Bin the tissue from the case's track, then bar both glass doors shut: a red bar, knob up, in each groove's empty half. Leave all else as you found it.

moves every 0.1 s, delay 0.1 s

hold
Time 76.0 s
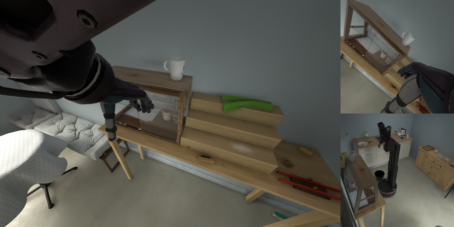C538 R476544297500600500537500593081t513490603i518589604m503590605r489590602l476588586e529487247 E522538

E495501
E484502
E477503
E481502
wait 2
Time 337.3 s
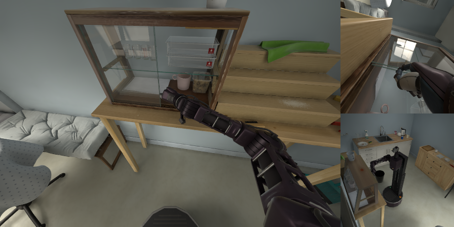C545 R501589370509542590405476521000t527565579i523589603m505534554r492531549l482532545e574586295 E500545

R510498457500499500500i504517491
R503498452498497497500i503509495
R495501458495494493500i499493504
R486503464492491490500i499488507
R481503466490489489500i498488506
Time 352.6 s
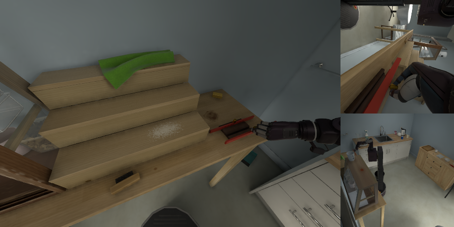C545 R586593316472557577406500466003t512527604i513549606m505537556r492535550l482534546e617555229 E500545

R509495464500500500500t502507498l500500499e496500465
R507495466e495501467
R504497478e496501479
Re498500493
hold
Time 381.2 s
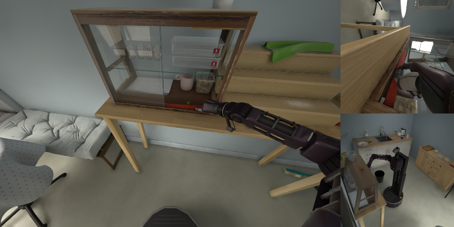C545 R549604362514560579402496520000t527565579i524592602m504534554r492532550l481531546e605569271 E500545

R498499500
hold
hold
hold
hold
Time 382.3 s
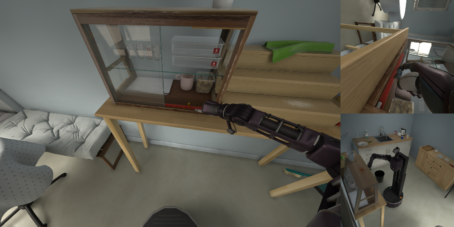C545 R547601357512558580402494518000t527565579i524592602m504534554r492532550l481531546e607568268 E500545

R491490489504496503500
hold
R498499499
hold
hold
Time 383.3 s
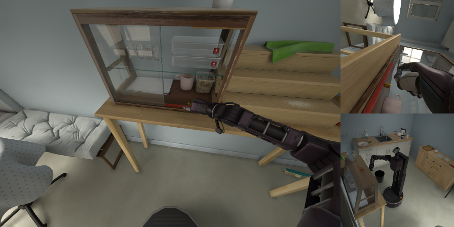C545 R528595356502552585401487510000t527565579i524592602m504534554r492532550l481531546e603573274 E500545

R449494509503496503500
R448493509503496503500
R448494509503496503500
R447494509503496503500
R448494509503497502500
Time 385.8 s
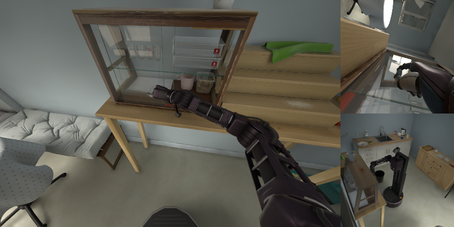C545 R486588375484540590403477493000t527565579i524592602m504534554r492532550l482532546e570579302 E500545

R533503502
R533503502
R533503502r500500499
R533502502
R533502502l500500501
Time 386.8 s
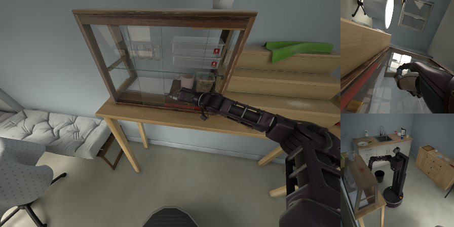C545 R515588370484540590403477493000t527565579i524592602m504534554r492532549l482531546e593570289 E500545

R532503502r500500498l500500499
R531503502
R531503502
R531503502
R532503501r500500499
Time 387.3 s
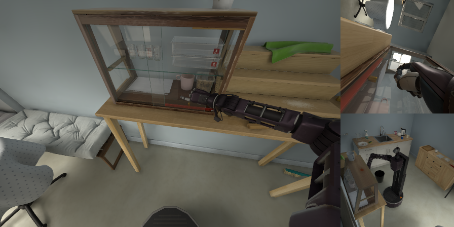C545 R530588368484540590403477492000t527565579i524592602m504534554r491532549l482531546e600560283 E500545

R531503501
R526503499
R520503496l500501500
R509503489i500499501
R499501483
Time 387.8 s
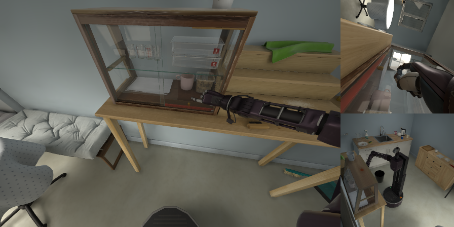C545 R542589364484541590403477494000t527565579i524592602m504534554r491532548l481532545e604551276 E500545

R495499485r500500501l500499500
Rl500499500
Ri500500499
hold
hold
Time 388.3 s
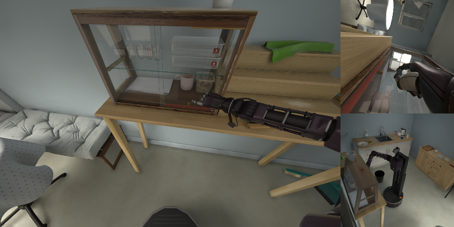C545 R541589360484542589403477494000t527565579i524591602m504534554r492532549l481531545e607553272 E500545

Ri500501500
R499500496
R503500481499498498500
R509500465499496496500
R517499457498495496500
R522500457498495496500
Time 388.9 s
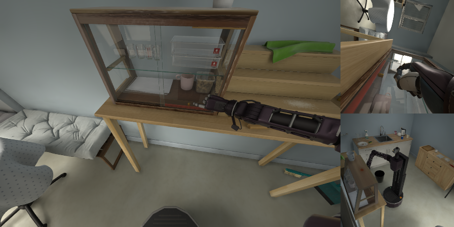C545 R543589353483543589403479492000t527565579i524592602m504534554r492532549l481531545e609550266 E500545

R524500464498495496500
R522501472498495496500
R522502477498496496500
R525502476498496496500
R532502470497495495500e507539454
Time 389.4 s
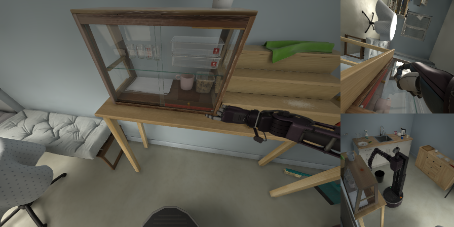C545 R554589336479546586402485484000t527565579i524592602m504534554r492532549l481531545e615550248 E500545

R539502464497494494500e502538452
R542503461496494493500e498529455
R542502461497494493500e496519457
R541502462497494494500e494516464
R542501462497494494500e493514469
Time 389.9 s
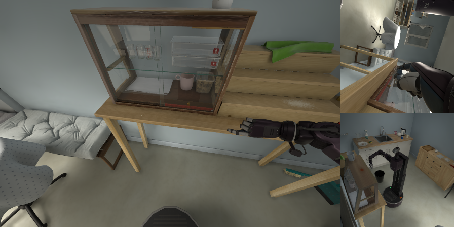C545 R572590319475552582403494475000t527565579i524592602m504534554r492532549l481531545e616565226 E500545

R541501462497493494500
R534501468497494495500
R518500482
hold
hold
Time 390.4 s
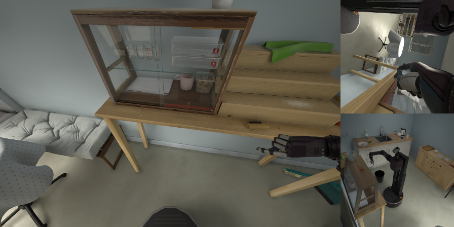C545 R590591302472557577406500466000t527565579i524592602m504534554r492532549l481531545e613570214 E500545

hold
hold
hold
R499500501
hold
R500500501
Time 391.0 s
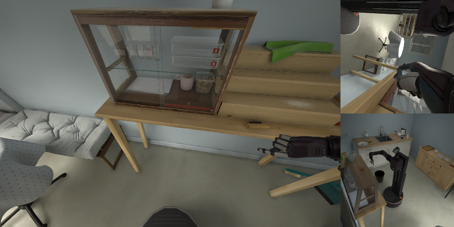C545 R590591302472557577406500466000t527565579i524592602m504534554r492532549l481531545e613570214 E500545

hold
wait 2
Rt500499501
Rt499489513i497499501m500500501
Rt496467524i493498501m501501504r500500501l501500501
Rt491443525i492497502m501501505r500501504l501501502
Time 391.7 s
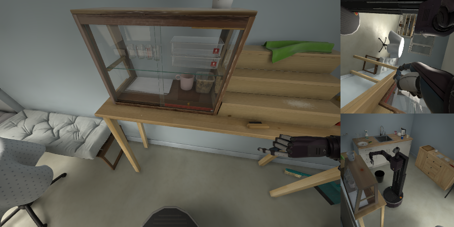C545 R590591302472557577406500466000t527560586i522592602m504534554r492532549l481531545e613570214 E500545

Rt488437512i493497501m501502506
Rt489453501i495498501l500501504
Rt493475496m500502504
Rr500500501
Rr500500501
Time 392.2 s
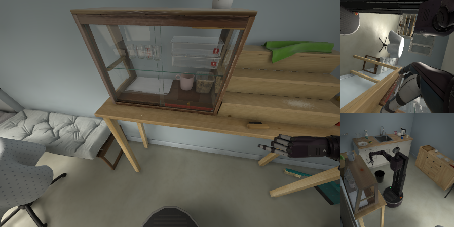C545 R590591302472557577406500466059t513491604i513589604m505536562r492533553l482532550e613570214 E500545

B501498498
Rr500501501 B506490493
R499500501 B513479485
Rr500501501 B520469476
B526460470
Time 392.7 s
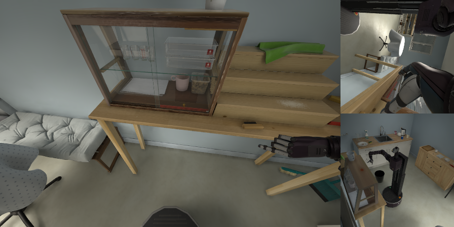C545 R591591303472557577406500466061t513490603i513589604m505537563r492533555l482532550e613570215 E500545

B530452465
B532449461
B532447459
B532448461
B529452464
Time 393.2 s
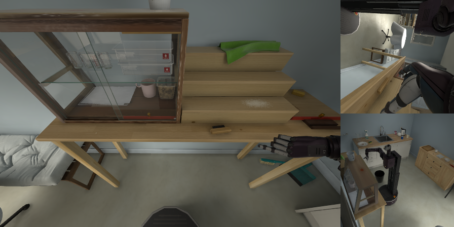C545 R590591302472557577406500466061t513490603i513589604m505537563r492534555l482532550e610570214 E500545

B525459469
B519469477
B514479484
B507490492
B505495495
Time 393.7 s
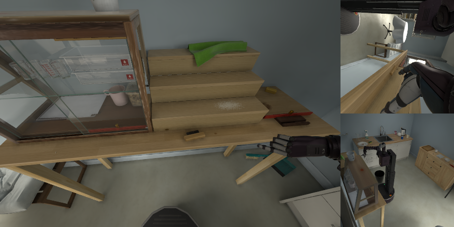C545 R589591302472557577406500466061t513490603i513589604m505537563r492534555l482532550e611570214 E500545

B511490490
B521480482
B531471474
B538465468
B542460464
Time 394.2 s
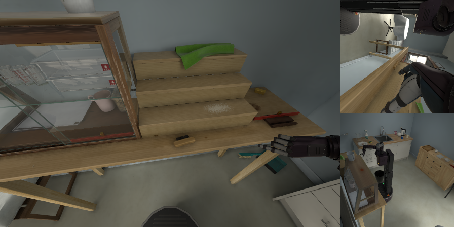C545 R591591303472557577406500466061t513490603i513589604m505537563r492534555l482532550e612570214 E500545

B544457461
B543458461
B542459463
B538463467
B532470472
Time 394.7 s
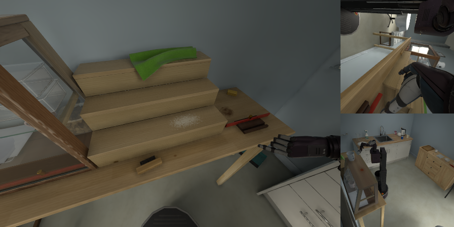C545 R590591302472557577406500466061t513490603i513589604m505537563r492534555l482532550e611570213 E500545

B523479480
B514487488
hold
hold
hold
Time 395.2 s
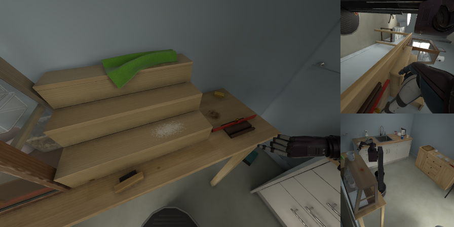C545 R589591302472557577406500466061t513490603i513589604m505537563r492534555l482532550e612570214 E500545

hold
hold
hold
hold
hold
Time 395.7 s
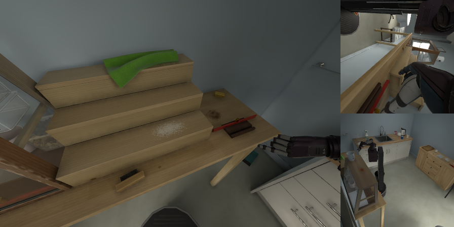C545 R590591302472557577406500466061t513490603i513589604m505537563r492534555l482532550e613570214 E500545

R497501508t500507501i500493501
R496504515t500511501i500489501e505488512
R496505520t500514501i500486501e506485517
R496505520t500512500i500487500
R496505519t500512500i500487500
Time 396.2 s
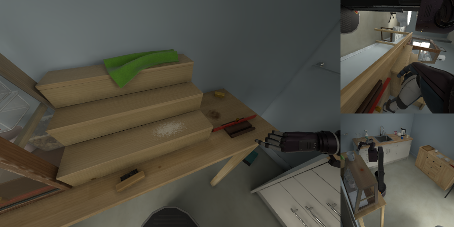C545 R589593308472557577406500466042t513502605i513576605m505537563r492534555l482532550e614566218 E500545

R495505519t500513500i500488500
R495504519t500507500i500494500m500500499l501500499
R495504519t501521496i502481496m500500498r500500498l501501498
R496504519t500501500i500498500m500499500r500500501l501500500
R496505519t500502500i500497500m500500501r500500501
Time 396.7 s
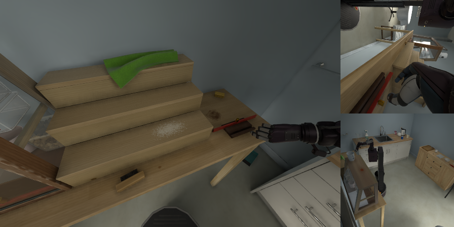C545 R587595318472557577406500466011t513522603i514555604m505537561r492534554l482533549e616562228 E500545

R496505519t499494502i498507502l500500501
R495504519i499504501
R495504519t500498500
R495505519i500501500
R496504519
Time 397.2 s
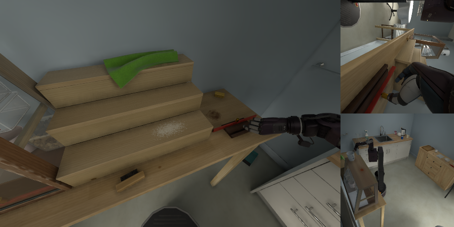C545 R586598328472558577406500466019t513517605i513561606m505537563r492534556l482533550e617557238 E500545

R496504517
R497502511
R498501504
hold
hold
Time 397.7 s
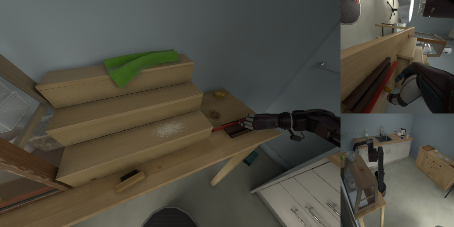C545 R585599333472557577406500466020t513517604i513561606m505537563r492534556l482533550e616554246 E500545

hold
R498499500
R498500501t500504500i500496500
R496503505500499500500t501510498i501489498m500500499r500500499l500500499
R494507509t500504500i500497500r499500500l500499500
R493508512t500511498i501489497m500500499r500500499l500500499e498501514
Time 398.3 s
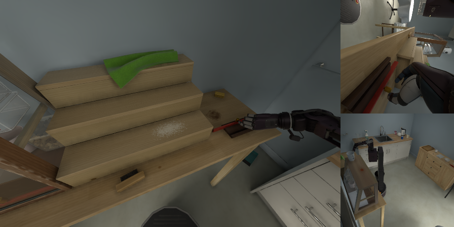C545 R584600334472557577406500466014t513521604i513557605m505537563r492534555l482533550e615554247 E500545

R493508511t499498501i499504501m500500501r500500501l500500501
R494506509m500500501
R496505507i499506501
R497503504i500502500
hold
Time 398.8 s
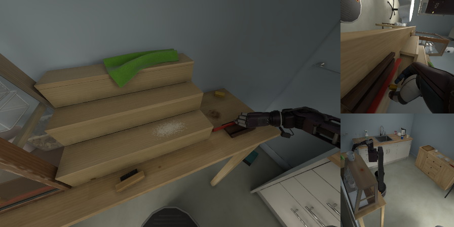C545 R582603339471558577406500465012t512522604i512557605m505537563r492534556l482533551e614554253 E500545

Rl500500499
hold
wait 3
R499499498
hold
hold
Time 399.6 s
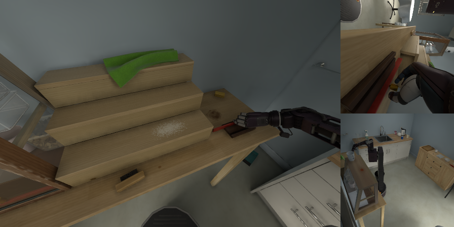C545 R582603339472557577406500465013t512522605i513557605m505537563r492534556l482533550e614554254 E500545

hold
Rt500505500i500496500
R498500500
R498500501t500505500i500496500
Rt500505500i500495500
Rt500505500
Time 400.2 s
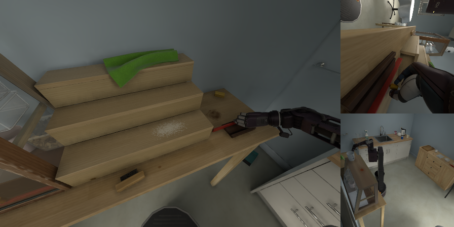C545 R581603340471557577406500465006t512526605i513553605m505537563r492534556l482533550e614554254 E500545

Rt500505500i500495500
Rt500502499i500497499
Rt501506498i501493498m500500498r500500498l501500499
Ri501494498m500500497l501500498
Rt501508498i501493498r500500497
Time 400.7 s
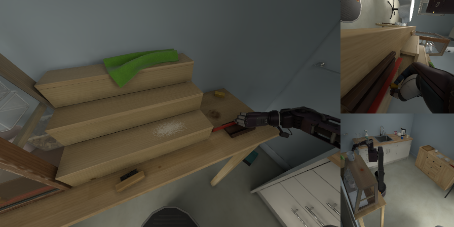C545 R581603340471557577406500465003t512529605i513550605m506537562r492534555l482533549e614554254 E500545

Rm500500497l500500498
Rm500500497r500500498l500500498
Rr500500498
Rm500500497r500500498l500501498
hold
hold
Rr500501499
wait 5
R499493499
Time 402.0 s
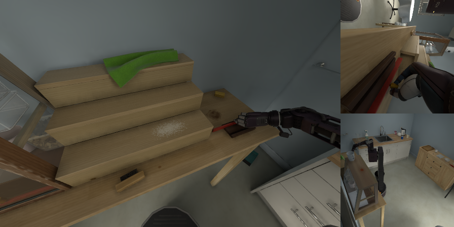C545 R581603340471557577406500465002t512529605i513550605m506537556r492534550l482534545e614554254 E500545

R499487499
R500482497
R501481493
R504481486
R507484479
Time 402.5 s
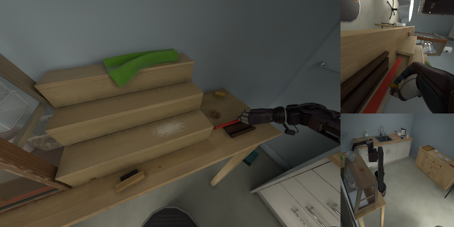C545 R582596338472557577406500465002t512529605i513550605m506537556r492534550l482534545e615553251 E500545

R510489470
R511494465
R512497462
R512497462
R510497461
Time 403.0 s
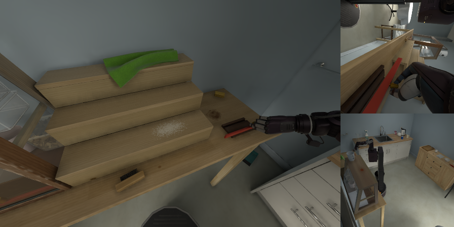C545 R588592322472557577406500465002t512529605i513550605m506537556r492534550l482534545e617558235 E500545

R505496461
R500496460
R496495462500500500500
R495497475
hold
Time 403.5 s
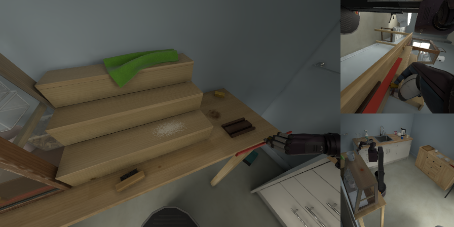C545 R589590303472557577406500466002t512529605i513550605m506537556r492534550l482534545e614565216 E500545

hold
hold
R499499501
B498502502
B493509506
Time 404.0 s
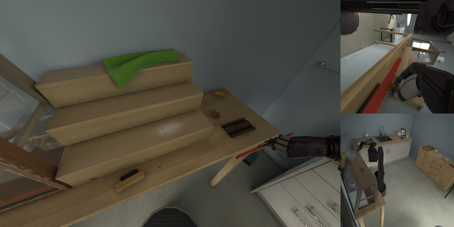C545 R589590302472557577406500466002t512529605i513550605m506537556r492534550l482534545e613565213 E500545

B485518512
B477527518
B470535524
B465541529
B461545532
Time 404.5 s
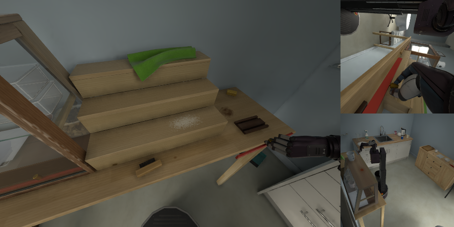C545 R589590302472557577406500465002t512529605i513550605m506537556r492534550l482534545e615565214 E500545

B459548534
B459548534
B459548533
B462544531
B466540528
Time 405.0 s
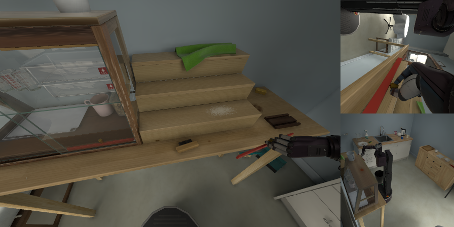C545 R589590302472557577406500466002t512529605i513550605m506537556r492534550l482534545e616565214 E500545

B472533523
B478525518
B486516512
B494507505
B497506503
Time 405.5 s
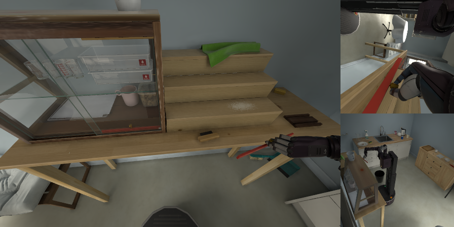C545 R590590302472557577406500466002t513529605i513550605m506537556r492534550l482534545e615565214 E500545

B495514507
B489525514
B484536520
B479544525
B476551529
